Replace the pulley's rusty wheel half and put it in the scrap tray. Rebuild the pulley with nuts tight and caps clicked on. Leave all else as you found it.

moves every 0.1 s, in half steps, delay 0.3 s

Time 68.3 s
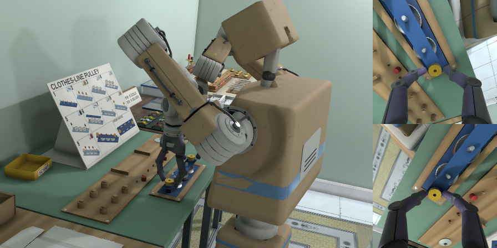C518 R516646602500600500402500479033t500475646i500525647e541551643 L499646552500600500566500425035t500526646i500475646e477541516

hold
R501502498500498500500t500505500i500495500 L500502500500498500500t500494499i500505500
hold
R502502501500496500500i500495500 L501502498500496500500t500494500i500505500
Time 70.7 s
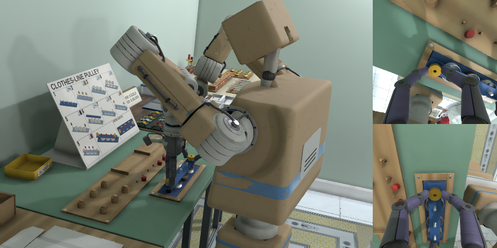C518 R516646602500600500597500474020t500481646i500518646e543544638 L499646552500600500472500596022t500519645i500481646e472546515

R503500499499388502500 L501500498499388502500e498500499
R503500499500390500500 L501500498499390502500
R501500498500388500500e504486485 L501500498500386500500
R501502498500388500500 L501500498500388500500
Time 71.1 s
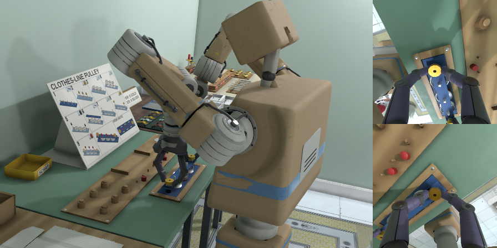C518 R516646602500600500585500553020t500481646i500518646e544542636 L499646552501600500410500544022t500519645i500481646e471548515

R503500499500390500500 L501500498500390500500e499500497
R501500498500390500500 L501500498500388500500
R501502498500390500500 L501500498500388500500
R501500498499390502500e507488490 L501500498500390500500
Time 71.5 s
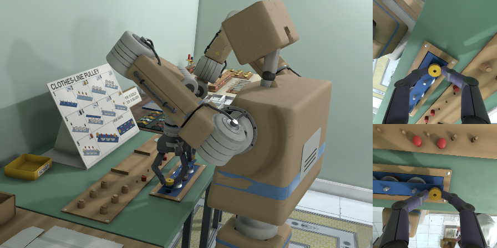C518 R516646602500600500518500598020t500481645i500518646e544539634 L499646552500600500407500463022t500519645i500481646e470549515

R503500499499386502500 L501500498500386500500
R503502499500388500500 L501500498500388500500e499502497
R501500498501396498500 L501500498500396500500
R501500498500434500500 L501500498500434500500
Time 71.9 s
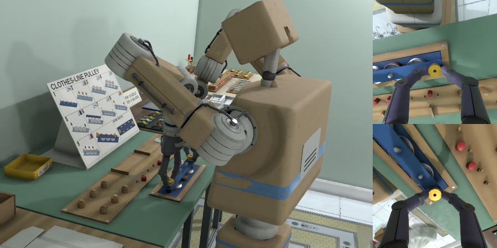C518 R516645603500600500440500580020t500481646i500518646e545537631 L499646552500600500464500407022t500519645i500481646e469550515

L501500498500476500500
hold
hold
hold
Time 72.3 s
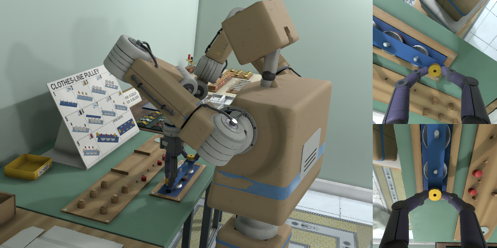C518 R516645603500600500405500532020t500481646i500518646e546536630 L499646552501600500524500403022t500519645i500481646e469551515

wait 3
Rt500507497i500489496 Lt500493498i500511497
R502500496500502500500t500499500i500499500 L503500499499502502500t500501500i500501500
Rt500498500i500502500 Lt500502500i500498500
R503500497500510500500t500496500i500504500 L503502499500510500500t500504500i500496500
R503500499500546500500t500496500i500504500e502498501 L501502498500548500500
R502502501500588500500 L501500498500588500500
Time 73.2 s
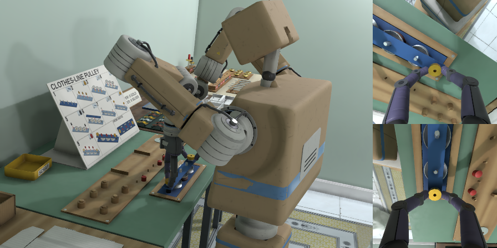C518 R516645602500600500405500533022t500480646i500519646e546536630 L499645552500600500524500403023t500520646i500481647e469551515

R502500501500608500500i500502500 L503500499500608500500t500501500i500498500e504488495
R502500501500612500500t500499500i500502500 L503500499500612500500t500501500
R503500499500610500500 L503500499500612500500
R501502498500610500500e497506507 L502502501500612500500t500501500i500499500e503490497
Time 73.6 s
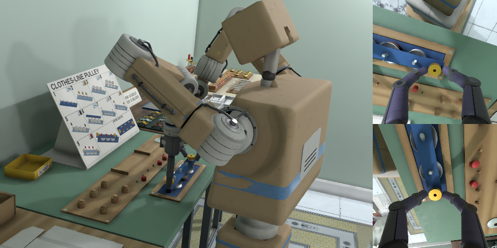C518 R516645602500600500421500562030t500476646i500523647e546536630 L499645552500600500490500400031t500524646i500477647e469550515

R501502498500612500500 L502502501500612500500
R503502499500614500500 L503502499500614500500
R503502499500610500500 L501502498500612500500
R501500498502610501500e500506504 L501502498500612500500e508488497
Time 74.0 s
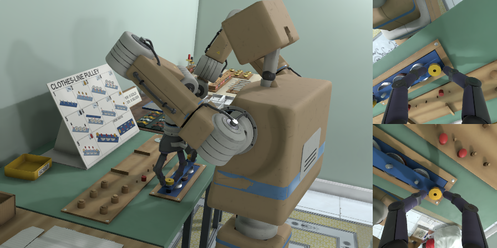C518 R516645602500600500491500600033t500475646i500525647e545538633 L499645552500600500420500440033t500525646i500476647e470549515

R501500498503610499500 L503502499499610502500
R503502499500608500500 L503500499499610502500
R502502501500608500500e498506510 L503500499500610500500
R502502501500612500500 L500502500500612500500
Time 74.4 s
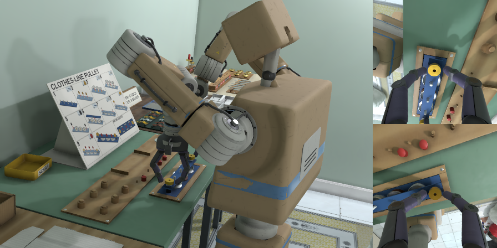C518 R516645602500600500569500573033t500475646i500525647e544540635 L499645552500600500402500520034t500525646i500475647e471547515

R501502498500612500500 L501502498500612500500
R501502498500612500500e499508506 L503502499500612500500e506490496
R501500498500610500500 L501500498500610500500
R503502499500612500500 L501500498500612500500
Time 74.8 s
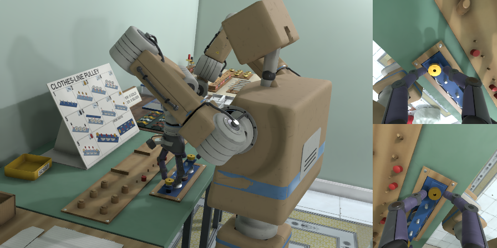C518 R516645602500600500600500500033t500475646i500525647e544542637 L499645552500600500448500585034t500525646i500475647e472546515

R503502499500612500500e497508507 L501502498500612500500e505490498
R503502499500612500500 L503502499500612500500
R503502499500610500500 L503502499500612500500
R502502501500610500500e499508506 L503502499500612500500
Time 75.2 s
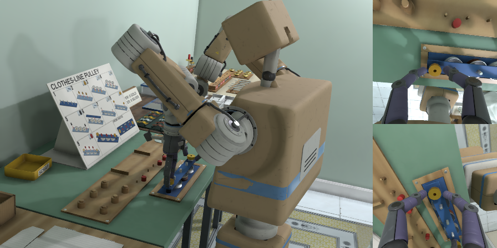C518 R516645602500600500568500427033t500475646i500525647e543545639 L499645552500600500528500596034t500525646i500475647e473545515

R500502500500612500500 L500502500500614500500
R501502498500612500500 L501502498500612500500e509490499
R501502498500612500500 L503502499500612500500
R503502499500610500500 L503502499500610500500
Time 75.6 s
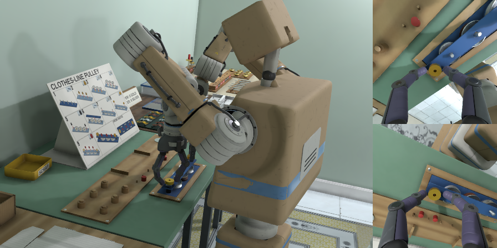C518 R516645602500600500492500400033t500475646i500525647e542547641 L499645552500600500590500544034t500525646i500475647e474543515

R503504499500612500500e498508504 L501504498500612500500
R503504499500604500500 L500504500500606500500
R501502498500564500500 L503502499500564500500
L503502499500524500500
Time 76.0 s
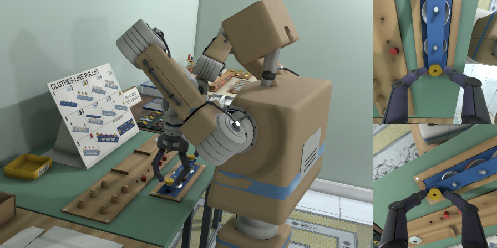C518 R516645602500600500421500438033t500475646i500525647e542549642 L499645552500600500593500464034t500525646i500475647e476542515

hold
hold
Rt500504500i500495500 Lt500495500i500505500
R502502501500498500500 L503502499500498500500
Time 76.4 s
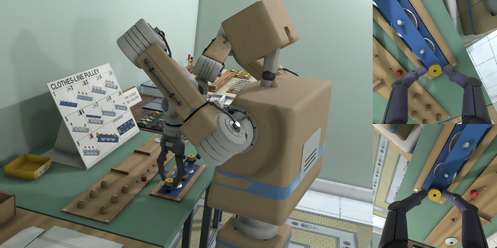C518 R516645602500600500401500484033t500475646i500525647e541550643 L499645552500600500564500423034t500525646i500475647e476541515

Rt500504500i500495500 L503502499500496500500i500505500
R503502499500498500500t500504500i500495500 Lt500495500i500505500
Rt500499500i500499500 L500500500500498500500t500501500i500505500
R503502499500490500500t500505498i500491497 L500500500500490500500t500498500i500504499e503494497
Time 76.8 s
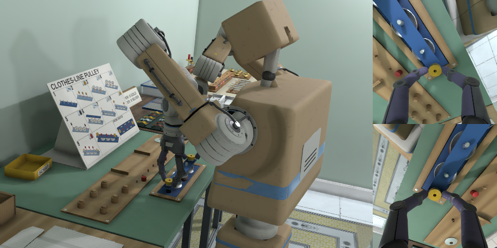C518 R516645602500600500401500483026t500478646i500521647e541550643 L499646552500600500564500423026t500521646i500479647e476542515

R501502498500452500500t500511496i500483493 L501502498500452500500t500492497i500512495e503496497
R503500499500412500500t500515494i500477490 L503502499502412501500t500485495i500519492
R503500499500392500500i500479491e506484492 L503502499502392501500t500484494i500521491
R503500499500388500500t500514495i500478491 L503500499500388500500t500484494i500521491
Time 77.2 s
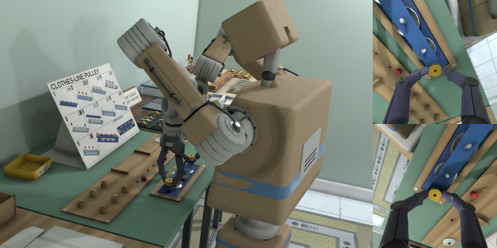C518 R516645602500600500403500475023t500480645i500519647e541550643 L499645552500600500570499429023t500521646i500482647e476541515

R501500498500390500500 L503500499500390500500i500522491
R501500498500390500500 L502502501500388500500
R503500499499392502500i500479491e506484492 L500500500500390500500e496502498
R503500499499390502500 L500500500500388500500
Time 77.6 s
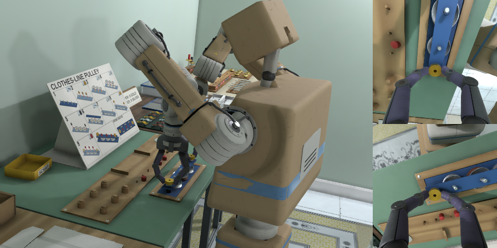C518 R516645602500600500449500414020t500481645i500518646e542548642 L499645552500600500600500500020t500519646i500482646e475542515

R503500499500388500500 L502502501501388503500
R501500498500390500500 L502500501501390503500e499502497
R501500498500388500500 L500500500500388500500
R503500499500390500500e505484489 L500500500500390500500
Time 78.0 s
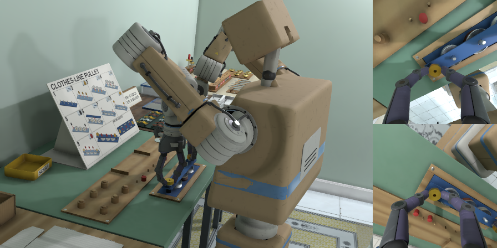C518 R516645602500600500527500404020t500481645i500518646e542546640 L499645552501600500568500573020t500519646i500482646e474544515

R501500498500388500500 L500502500500386500500
R501500498499392502500 L500502500502390501500e497502497
R501500498499388502500 L500500500502386501500
R501500498500388500500e505486489 L500500500500386500500
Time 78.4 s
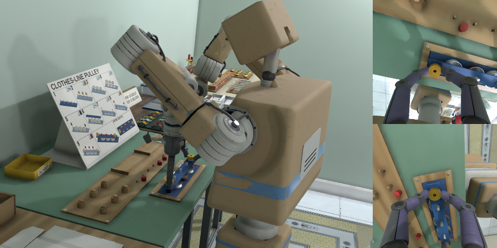C518 R516645602500600500589500455020t500481645i500518646e543544638 L499645552500600500492500600020t500519646i500482647e473545515

R501500498500390500500 L500502500500388500500
R501500498500388500500 L500502500500388500500
R503500499500388500500 L500500500500388500500e497502497
R503500499500388500500 L501500498499388502500
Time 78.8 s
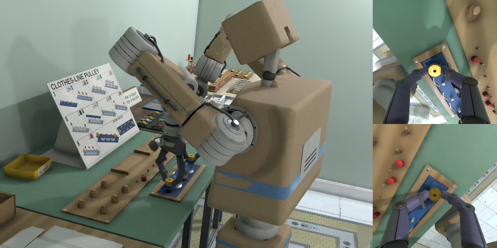C518 R516645602500600500594500535020t500481645i500518646e544542637 L499645552501600500421500561020t500519646i500482647e472547515

R503500499500388500500e507486488 L501502498499388502500
R503500499500388500500 L501502498500388500500
R503500499500390500500 L501500498502388501500
R503500499500390500500e505488489 L500500500500388500500e498502499
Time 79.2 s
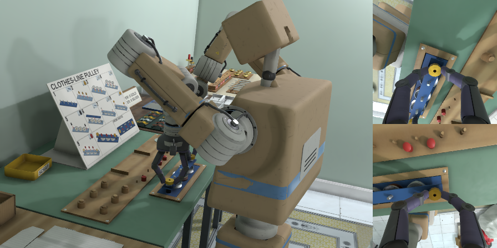C518 R516645602500600500538500593020t500481645i500518646e544540635 L499645552500600500401500483020t500519646i500482647e471548515

R503500499500390500500 L501502498500390500500
R503500499500388500500 L501502498500386500500
R503500499500390500500e507490490 L501500498500388500500
R503500499500394500500 L501500498500394500500
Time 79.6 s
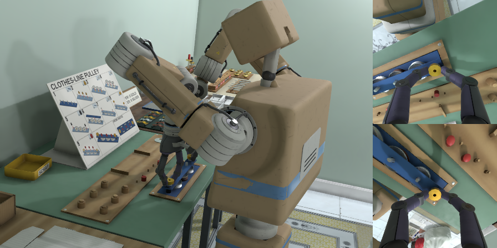C518 R516645602500600500457500590020t500481645i500518646e545538632 L499645552500600500446500416020t500519646i500482647e470550515

R503500499500432500500 L503502499500432500500e501498498
hold
R503500499500496500500 L500500500499496502500
hold
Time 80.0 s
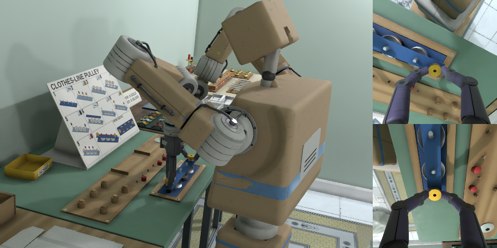C518 R516645602500600500407500536020t500481645i500518646e546536630 L499645552500600500520500402020t500519646i500482647e468551515

hold
R503500499500502500500t500510496i500484494 Lt500489496i500517493
Rt500504499i500494498 L503502499500502500500t500496499i500506498
R503500499500502500500t500499500i500501500 L503502499500504500500t500501500i500499500
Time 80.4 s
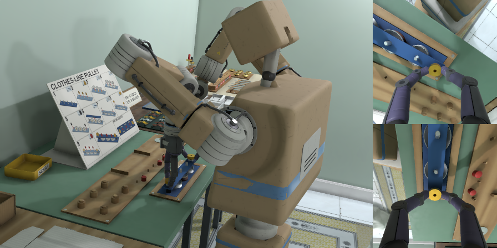C518 R516645602500600500405500532020t500481645i500518646e546536630 L499645552500600499525500403020t500519646i500482647e469551515

R501500498500510500500t500497500i500503500 L501502498500512500500t500503500i500497500
R501500498500548500500t500495500i500504500 L500500500500548500500t500505500i500495500
R502500501500588500500e501502507 L503500499500588500500t500506500i500494500
R502502501500606500500t500498500 L503500499500608500500t500503500
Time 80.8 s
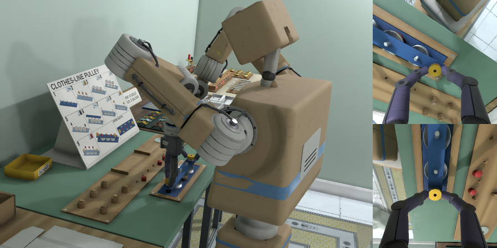C518 R516645602500600500406500534024t500480646i500520647e546536630 L499645552500600499523500403024t500520646i500480647e469551515

R501500498502610501500 L503500499500612500500i500498500
R501500498502610501500t500499500i500501500 L503502499500610500500e504488495
R503500499499614502500i500501500 L503502499500614500500
R503502499499610502500i500501500e500506511 L500500500500612500500
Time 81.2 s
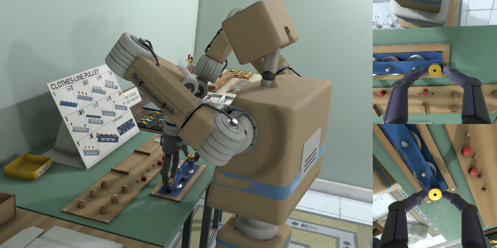C518 R516645602500600500444500583031t500476646i500523647e546537631 L499645552500600500460500408035t500526646i500475647e469550515

R502502501500610500500i500501500 L500500500500612500500
R501502498500610500500 L501502498500610500500
R501502498500612500500 L503502499500612500500e507490499
R503502499500612500500 L503502499500612500500
